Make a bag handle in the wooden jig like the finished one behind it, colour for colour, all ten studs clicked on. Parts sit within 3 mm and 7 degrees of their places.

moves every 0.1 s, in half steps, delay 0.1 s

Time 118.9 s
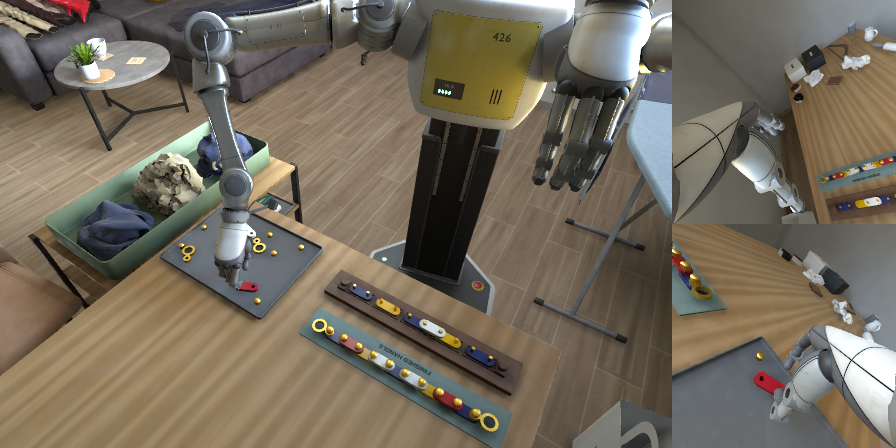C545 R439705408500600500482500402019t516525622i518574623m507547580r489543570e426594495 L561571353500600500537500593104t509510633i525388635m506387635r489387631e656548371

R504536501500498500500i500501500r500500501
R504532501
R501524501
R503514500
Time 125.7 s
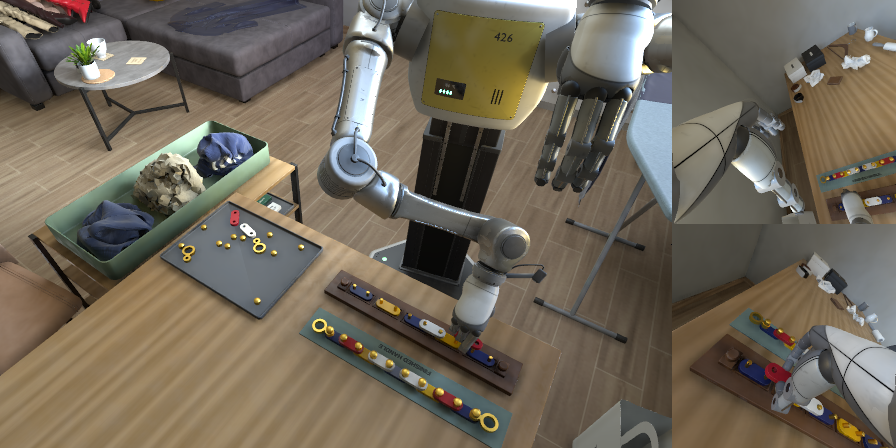C545 R567703364500600500443500418009t517535622i518570623m507549568r489546560e502627416 L561571352500600500537500593104t509510633i525388635m506387635r489387631e656548371

Rt499508497
Rt499507498
R497498503t499507498
Rt499507498
R497498503t499507498
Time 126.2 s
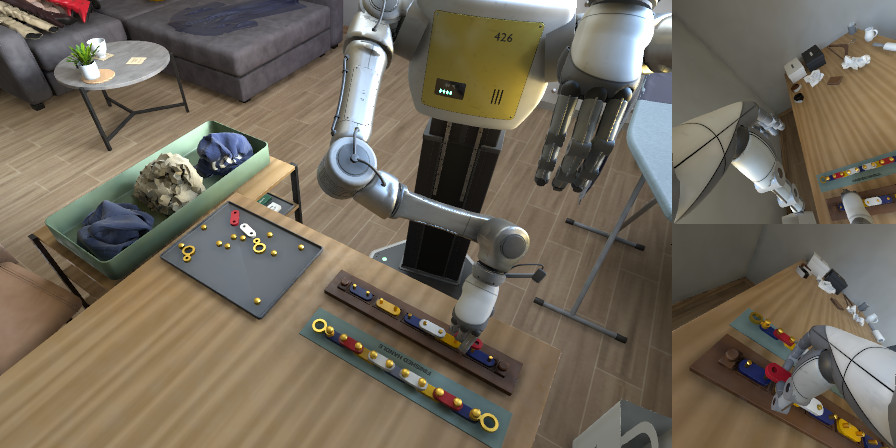C545 R567703364500600500443500418009t517535622i518570623m507549568r489546560e502627416 L561571352500600500537500593104t509510633i525388635m506387635r489387631e656548371

Rt499507498
Rt499507498
Rt499507498
R499500501t499507498
R496504502t499507498
R496508502500502500500t499507498
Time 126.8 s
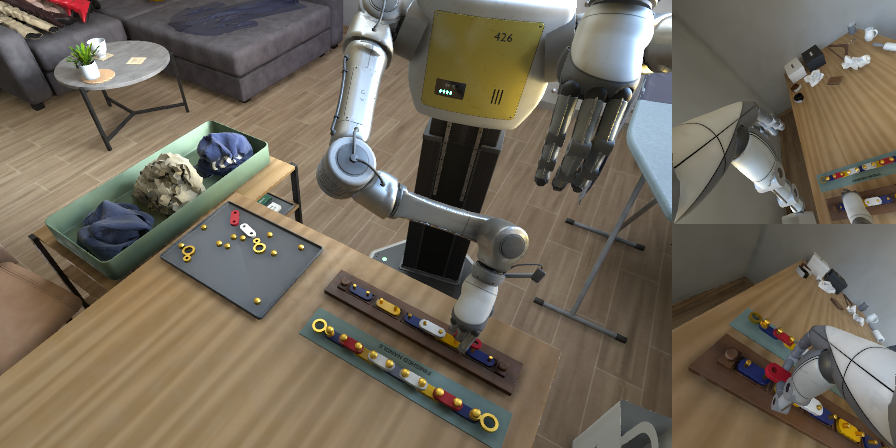C545 R567703364500600500443500418009t517535622i518570623m507549568r489546560e502627416 L561571352500600500537500593104t509510633i525388635m506387635r489387631e656548371

R496510502t499507498
R499510501t499507498
R500508503t499507497
R500508503t499508497
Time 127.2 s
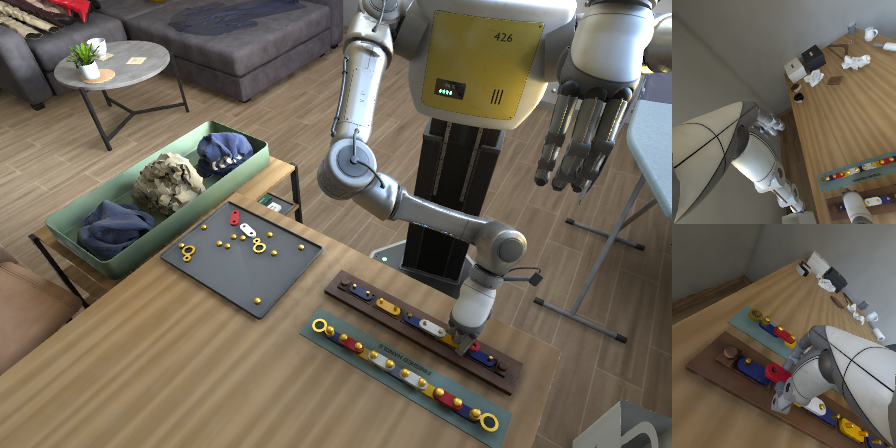C545 R566705364500600500442500418009t517535622i518570623m507549568r489546560e502628417 L561571352500600500537500593104t509510633i525388635m506387635r489387631e656548371

R500510503t499507498
R497514503t499507498
R497514503t499507498
R499510501t499508498
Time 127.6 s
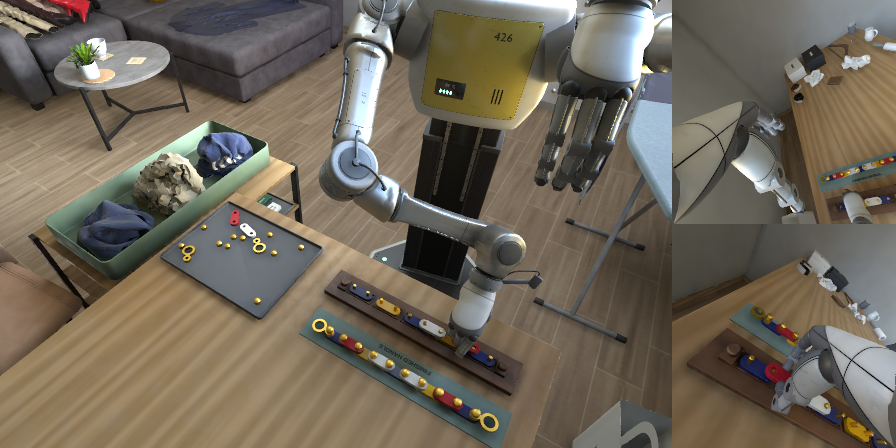C545 R566708364500600500442500418009t517534622i518570623m507549568r489546560e503630417 L561571352500600500537500593104t509510633i525388635m506387635r489387631e656548371

Rt498508498
Rt498508498
Rt498508497
Rt498508497
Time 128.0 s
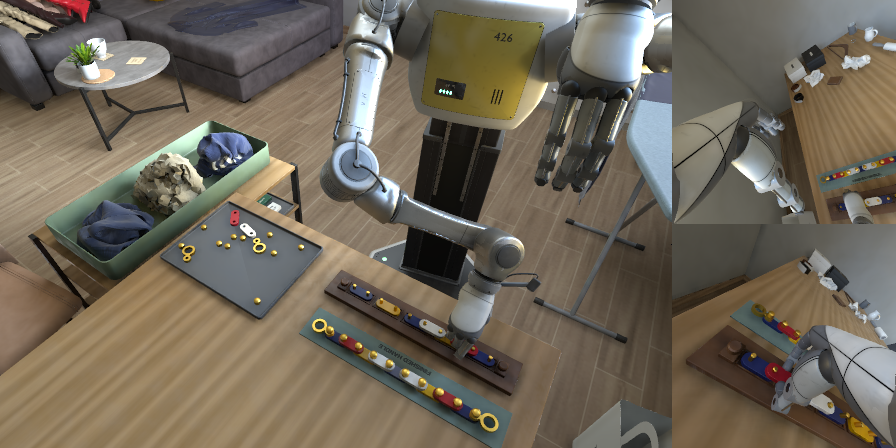C545 R566709364500600500442500418009t517534622i518570623m507549568r489546560e503631418 L561571352500600500537500593104t509510633i525388635m506387635r489387631e656548371

Rt499504499i501496499
Rt500500501i500499500
Rt500499500i500501500
hold
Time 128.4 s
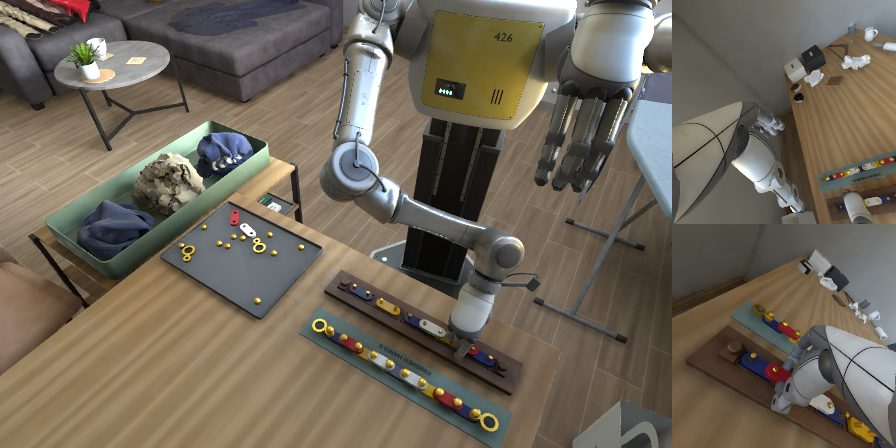C545 R566709364500600500442500418009t517534623i518570624m507549568r489546560e503630418 L561571352500600500537500593104t509510633i525388635m506387635r489387631e656548371

Rt500499499i500501499
Rt500499500i500501500
Rt499495500i499505500m500500501
Rt499493500i499506500m500499505r500498505
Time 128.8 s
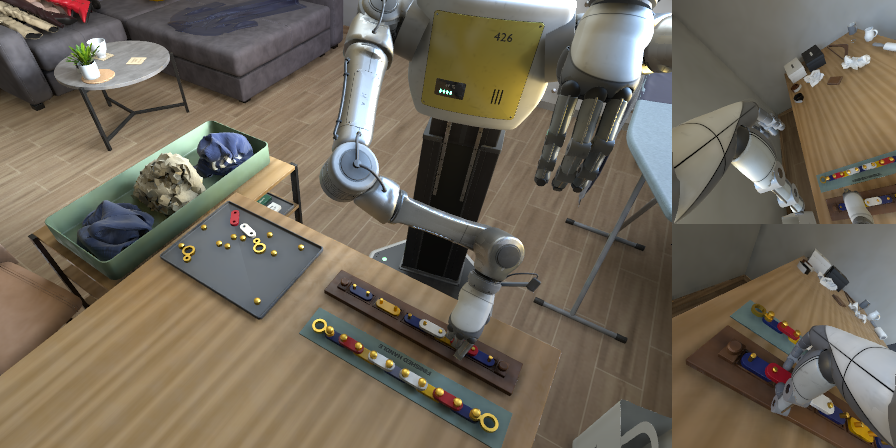C545 R566709364500600500442500418012t517532622i518572623m507549568r489546560e503630418 L561571352500600500537500593104t509510633i525388635m506387635r489387631e656548371

Ri499504500m500499506r500499506
Ri500501500m500500506r500499507
Rt500499500i500499500m500500506r500499506
R497496503m500499506r500499505
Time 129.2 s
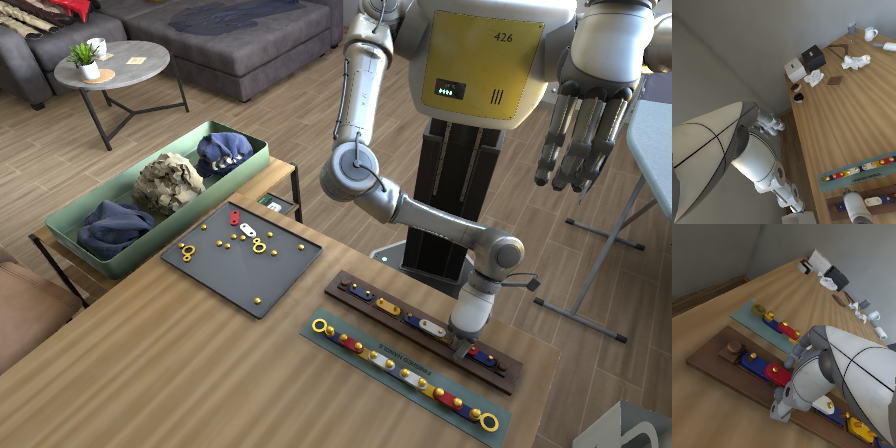C545 R566709364500600500442500418021t516526622i517577624m507548573r489545566e503630418 L561571352500600500537500593104t509510633i525388635m506387635r489387631e656548371

R497490503m500499505r500499503
R500480503e498486493
R499468504r500500501e495480490
R495454506499504501500e490478491
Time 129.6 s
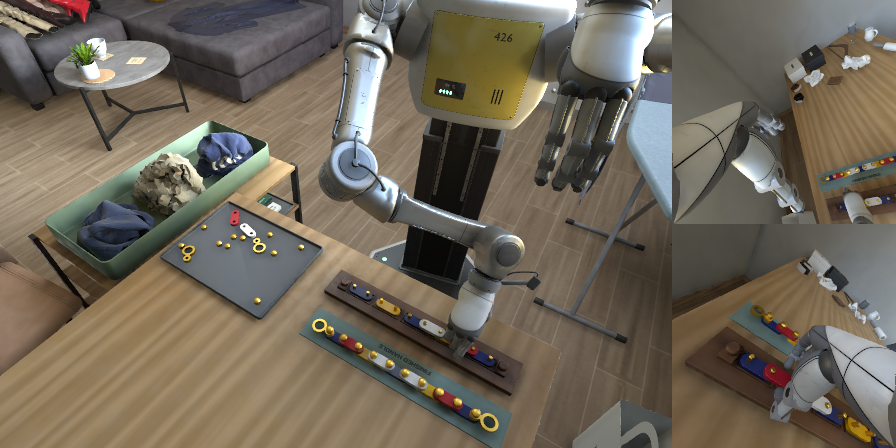C545 R566707364500600500442500418020t516526622i517576624m507547580r489544571e503629417 L561571352500600500537500593104t509510633i525388635m506387635r489387631e656548371

R479452516500508500500e477482495
R458456532500512500500e456488506
R436466547500514500500e438494517
R422478559500514500500e428498526
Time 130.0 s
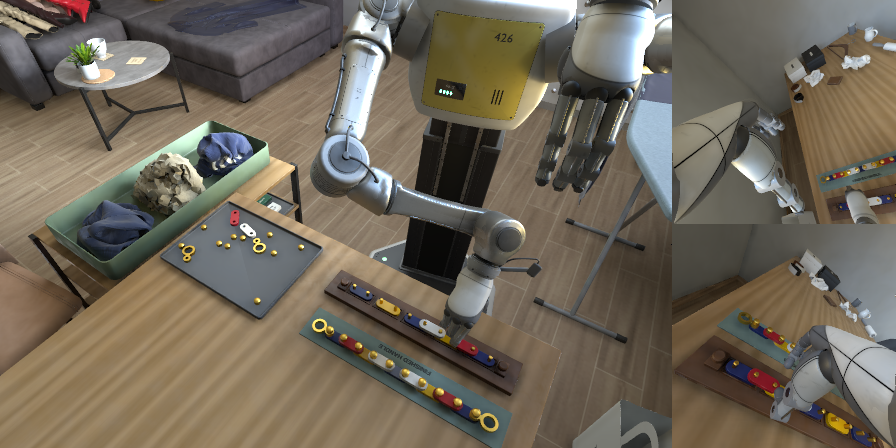C545 R562698367500600500438500422020t516526622i517576624m507547580r489544571e497625417 L561571352500600500537500593104t509510633i525388635m506387635r489387631e656548371

R414488565501514501500e421500533
R410496569501514501500e420502540
R410500569501514501500e420502546
R408500571501514501500e420502552
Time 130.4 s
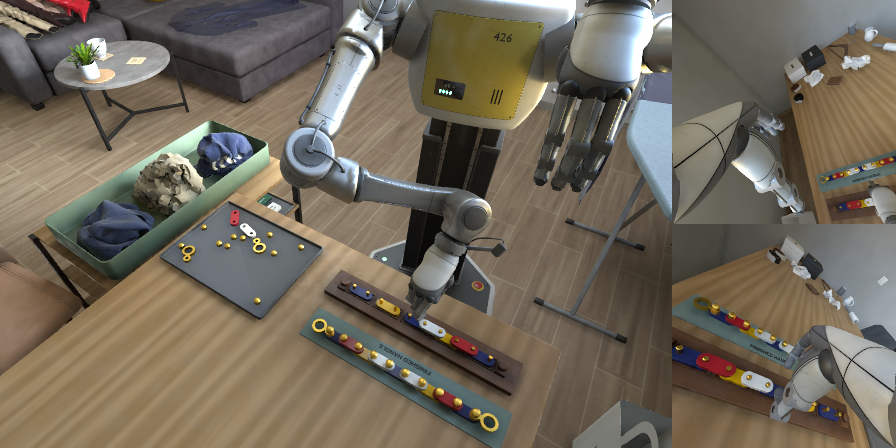C545 R545695380500600499430499428020t516526622i517576624m507547580r489544571e480625424 L561571352500600500537500593104t509510633i525388635m506387635r489387631e656548371

R408500571501514501500e422500556
R408502571501516501500e423498560
R407502569501516501500e425492564
R407502569501514501500e425488570
